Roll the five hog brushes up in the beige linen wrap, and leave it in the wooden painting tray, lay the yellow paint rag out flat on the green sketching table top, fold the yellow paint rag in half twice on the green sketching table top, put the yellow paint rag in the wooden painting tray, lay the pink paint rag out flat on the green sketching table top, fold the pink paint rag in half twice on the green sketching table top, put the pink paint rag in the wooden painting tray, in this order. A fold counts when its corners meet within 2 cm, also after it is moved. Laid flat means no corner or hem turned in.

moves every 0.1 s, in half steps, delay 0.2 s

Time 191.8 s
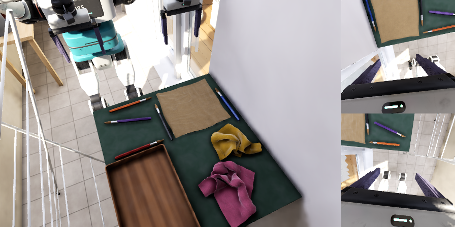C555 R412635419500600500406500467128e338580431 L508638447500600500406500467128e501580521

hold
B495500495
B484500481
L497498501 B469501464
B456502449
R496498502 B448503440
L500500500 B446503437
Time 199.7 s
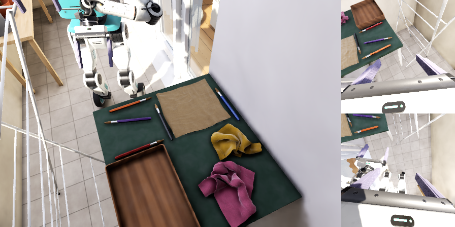C555 R371604450500600500400500497128e305549484 L411661431502577436400500497128e474638500

R502500501
R508502502502500497500
R518506506506502490500
R526510511509504485500
R537512515512504479500e491512492
R549510520515506474500e492514490
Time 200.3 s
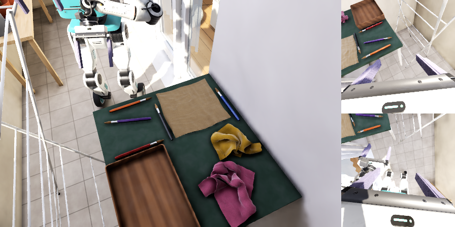C555 R374605451505600503400505498128e305550483 L411661431502577436400500497128e474638500

R558508523520508470500e488522488
R566502525523512465500e486528485
R571494526526516460500e480532483
R576484524533518457500e478536482
R579472519536524454500e478540482
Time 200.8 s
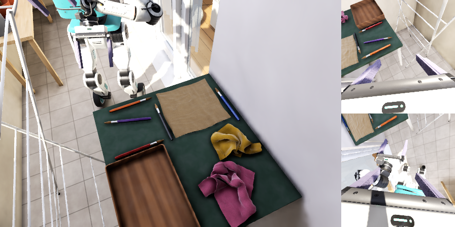C555 R389606457533593518406532510128e302555480 L411661431502577436400500497128e474638500

R580458510540528452500e475544483
R574446500546532450500e474548485
R568438487552538452500e473550486
R560436477559542456500
R552440468565546462500
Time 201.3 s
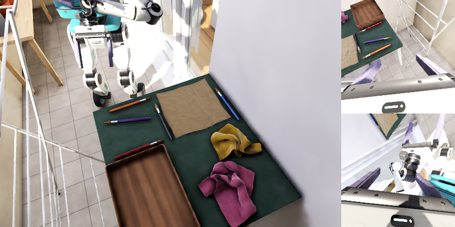C555 R410596460575557533434557549128e296566476 L411661431502577436400500497128e474637500

R544444461571546467500
R532448449577546469500
R517456436582546467500
R503464425588544469500
R490468427595540470500e479562499
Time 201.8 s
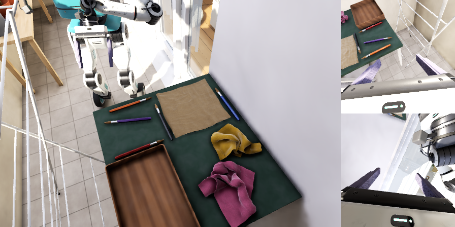C555 R422580449598510516483520596128e290580473 L411661431502577436400500497128e474638500

R482468440595534470500e480554502
R475466452593528469500e478538506
R469470458592524466500
R461476460591520464500
R454486464590518463500e478528510
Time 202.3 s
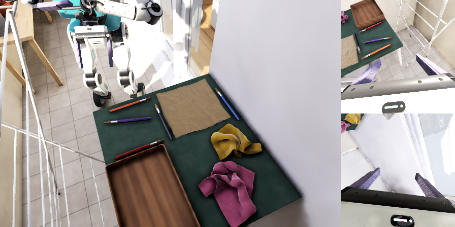C555 R418571432596484478507437577128e284593473 L411661431502577436400500497128e474637500

R449494465587518459500e480522509
R444500469585520455500e482528510
R440510471585520455500e482530510
R435516476581518453500e484528511
R434528482577518453500e481524512
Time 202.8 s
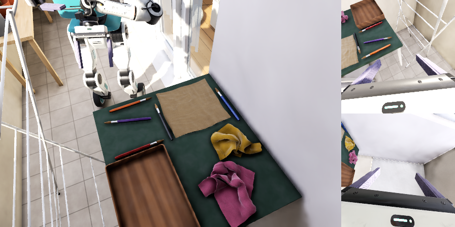C555 R404569423582481446480402504128e279601476 L411661431502577436400500497128e474637500

R432530485572520452500e481520512
R431536491568522452500e483522513
R429540498564524452500e487522513
R429544502561526452500e486520512
R426564500560530454500e487524513
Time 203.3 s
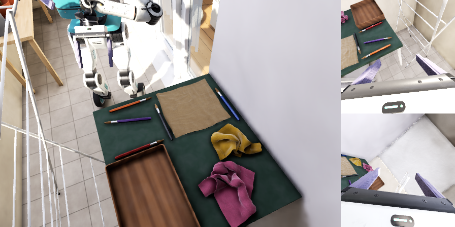C555 R385577419563494423437439453128e273607479 L410661431502577436400500497128e474638500

R419602491561534464500
R416644485561536480500
R419664487556536492500e495558525
R426660500551532500500e499560525
R432648513547530503500e499552525
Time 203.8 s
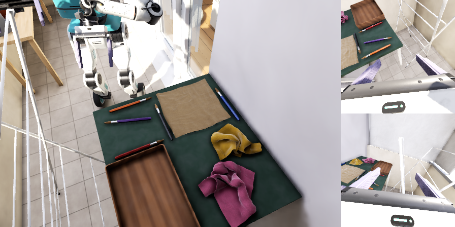C555 R364605418539525411410491458128e269616485 L411661431502577436400500497128e474637500

R436634525542528504500e499542525
R441620533537526504500e497538524
R448604537535522504500e498534522
R454588538529518506500e499528521
R461574535525516505500e500522519
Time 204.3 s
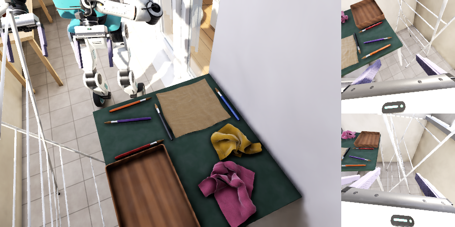C555 R347639423518557420402502480128e268630492 L411661431502577436400500497128e474638500

R467560532520514505500e501518514
R474546529516512505500e500514512
R480534523512508503500e501512510
R487520513508504502500
R494510506504502500500
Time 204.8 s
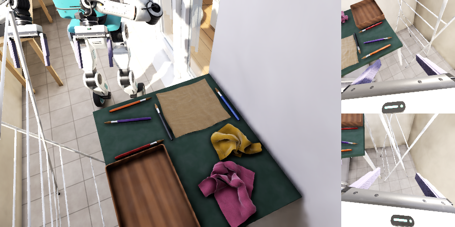C555 R337659433503575434400501495128e267636498 L411661431502577436400500497128e474637500

hold
hold
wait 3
R501498498
hold
hold
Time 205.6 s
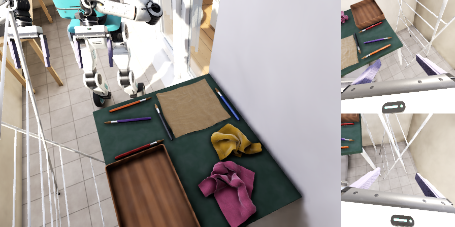C555 R335661434502577436400500497128e267637499 L411661431502577436400500497128e474638500

hold
B500500503
B500500511
B500500523
R503500499 L502500501 B500500536
B500500547
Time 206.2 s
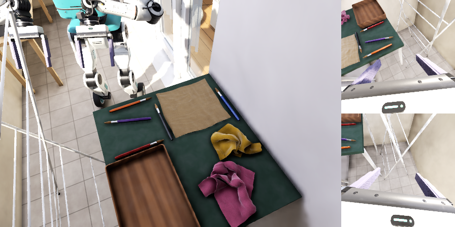C555 R337661433503577436400501495128e268637497 L412661432503577436400500495128e475638502

R503500499 B500500556
L502500501 B500500563
R502500501 B500500569
B500500574
B500500576
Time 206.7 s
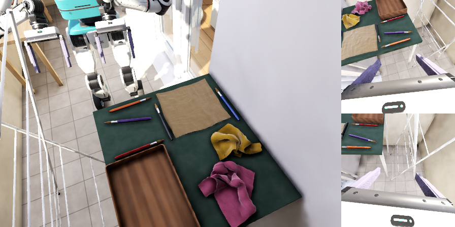C555 R365661429517577438403500474128e282638479 L439661444517577438403500474128e484638522

R500500500 B500500575
L500500500 B500500573
B500500569
B500500562
B500500554
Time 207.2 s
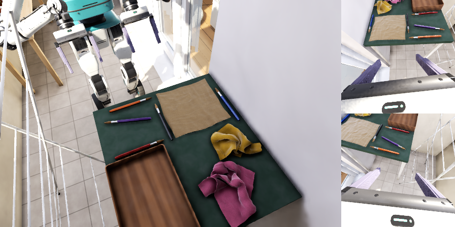C555 R403661433534577445414500448128e309638457 L469661467533577445415500448128e490638555

R498500499 B500500545
B500500534
R498500499 L499500497 B500500522
B501500510
R498500499 B506500502
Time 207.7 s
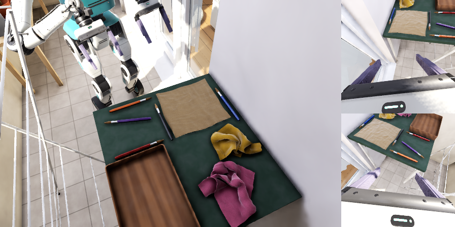C555 R425661440543577452425500434128e330638447 L484661486542577452425500434128e489638579

R498500499 B518500499
B532500499
L502504497 B545500500
B554500501
B558500501
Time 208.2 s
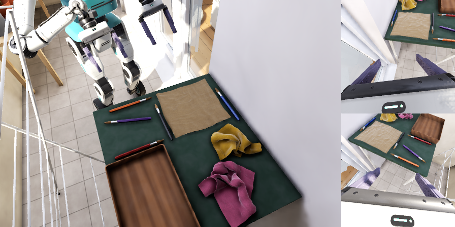C555 R430661435543576452425500433128e337637441 L489661481543576452426500433128e494638575

B558500500
B553500500
B545500500
B533500500
B519500500
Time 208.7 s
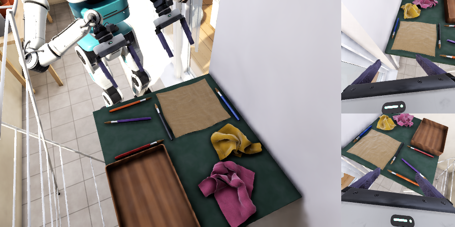C555 R453661410543577452426500433128e357637418 L512662457543577453426500433128e514638552

B507500497
B507500487
B516499470
R500504496 L501502494 B527499454
R499504495 B534498442
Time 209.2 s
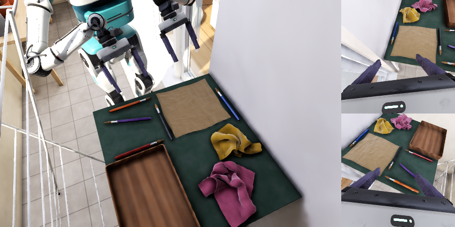C555 R455661403542576451424500435128e363637410 L515661447542576451424500435128e521638542

B538498436
L497500501500502500500 B538498436
B535498441
B529499450
B521499464
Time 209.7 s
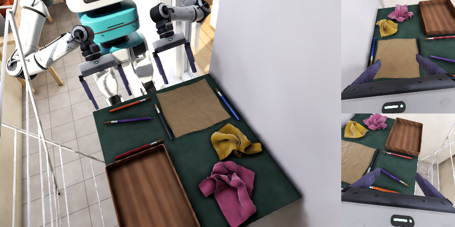C555 R437661378530577443411500454128e349637407 L506661408529577443411500455128e533638502

L501498503 B510500482
L502498504
R502498504
hold
L501502498500498500500
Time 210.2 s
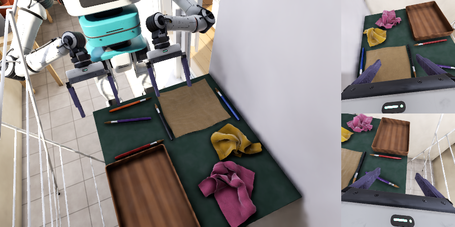C555 R428661370525577441407501462128e342637407 L500661394524577441407500463128e535638480

hold
hold
hold
Le489516503
Le469540505
Le456554507
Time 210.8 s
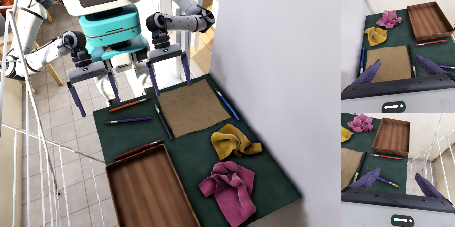C555 R429661370525577441407500462128e342638407 L500661394524577441408500462128e535638481

Le448556506
Le443554506
Le440550506
Le459532503
hold
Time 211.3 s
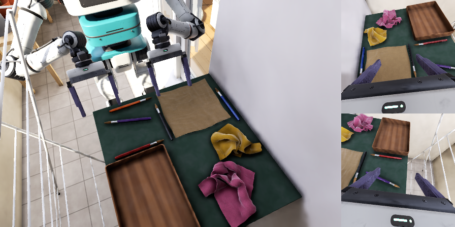C555 R429661370525577441407500462128e342638407 L500661394524577441407500462128e524651482

hold
hold
Re505514508
Re517538522
Re526554534
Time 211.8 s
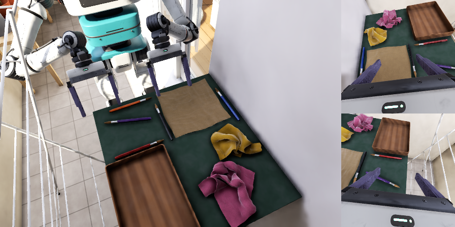C555 R429661370525577441407500462128e342638407 L500662394524577441407500462128e518655483

R502500501e532556540
Re536554542
Re539552544
Re529538533
R498500499
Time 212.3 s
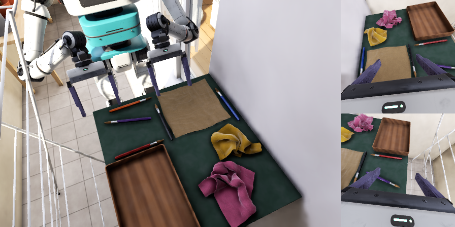C555 R429661370525577441408501462128e349650415 L500661394524577441407500462128e518655483

hold
hold
hold
R506504506501488503493 L513504501504500498492
R511510513503476507486 L526508504508498495485
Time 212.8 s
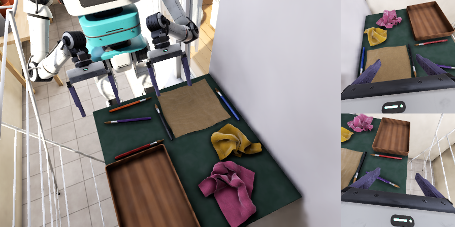C555 R429661370525577441407500462128e353655420 L500661394524577441407500462128e518655483

R512512519503472507500 L532510505510498494500
R516512521503472507485 L535510504510498494483
R516514524503472507500 L539512505510498494500
R516516524502470508493 L543514507510498494493
R516516524502470508500 L543512507510498494500
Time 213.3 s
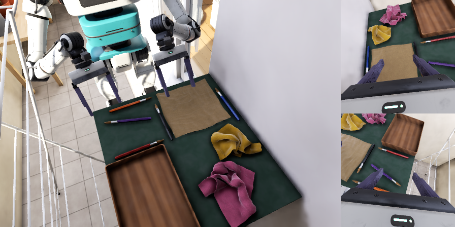C555 R431664374532579448417497445107e350654419 L506663395528580446408506461106e521653483

R517516522503472507493 L541512506510498494492
R515516523505472508500 L539512505510498494500
R513514522503472507493 L535512504510498494492
R512510519503472507500 L530510504510498494500
R510508515503474507500 L525506505509498496500
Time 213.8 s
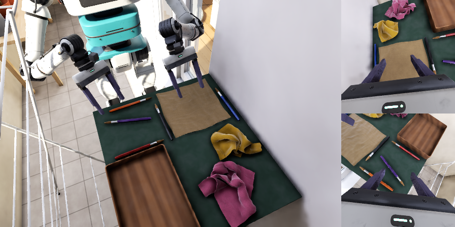C555 R436668380539583460435493424093e347652418 L518667396533583455409515461091e525651483

R505504508502484504500 L514504504
R501502503 L506502501503500499500
L500500500
hold
hold
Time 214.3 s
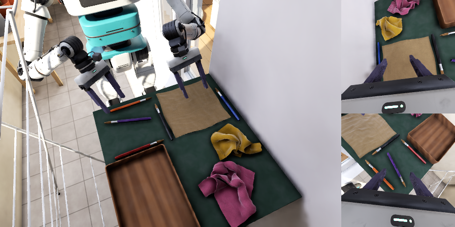C555 R438670383542585469450493413086e347651417 L523669397536585461410520461083e526649483

hold
L500500500
R499502502
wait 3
R503506507501486503493 L527512505508498495485
R508512514503474507486 L555524509515498490470
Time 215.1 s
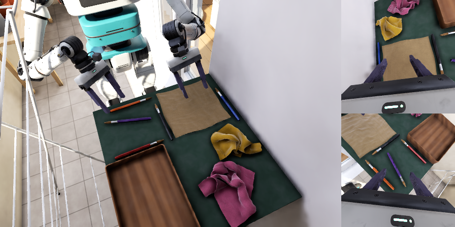C555 R438670383542585469450493414086e346651417 L523669397536585461410520461083e526649483

R512514519502470508500 L570530511518498490500
R513516522502470508479 L579532512520498491460
R513518524503470507500 L581534513520496491463
R513520524503472507494 L578534514518496490469
R513520524503472507500 L569530513518498490500
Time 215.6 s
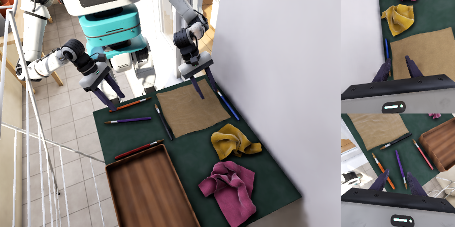C555 R440673387542588479470492405065e347649415 L537675399543586473413531463053e530646483

R513520524504470509493 L557522510517498491500
R512522526504470509500 L534512506510498494500
R511520525503470507493
R511520525503472507500
R513518522503472507493
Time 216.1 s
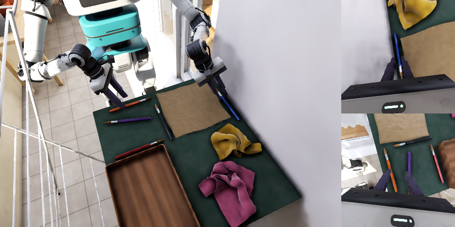C555 R444679395539592495501494400045e350648413 L554682402550586487416543466022e532643483

R511518521502470508500
R508516518502470508494
R506514517503472507500
R505512515503474507500
R504506509502484504500
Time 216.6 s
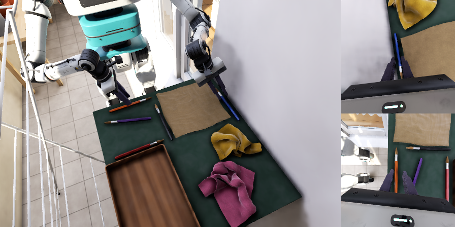C555 R447684400532594508529498404032e356647410 L554682402550586487417544466022e532643483

R501502503502494501500
hold
hold
R500508500 L504508500
R500516500 L508518502
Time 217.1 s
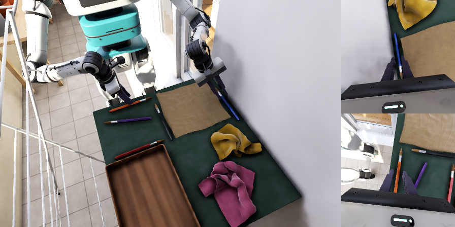C555 R447685402529595512539500408032e358646409 L554682402550586487417543466022e532643483

R500522500 L510524503
R500522500 L510526503
R500520500 L510524503
R500518500 L510522503
R500516500 L508518502
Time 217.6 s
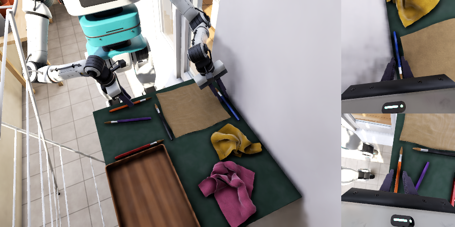C555 R447690402529595512539500408032e358647410 L556687403550586487417543466022e532644484

R500514500 L504514500
R500510500 L503510502
R500506500 L502508501
R500504500 L502506501
hold
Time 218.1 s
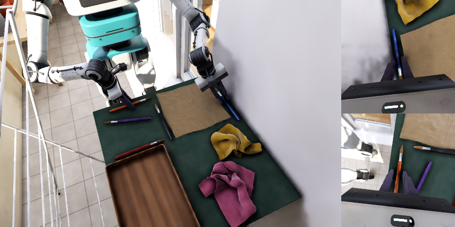C555 R447694402529595512538500408032e357648411 L558691404550586487417543466022e532645486

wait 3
R500500500500500500496 L503504499
R500500500500500500492 L503506499500500500497
L503506499
R500500500500500500468 L503508499501500498478
hold
hold
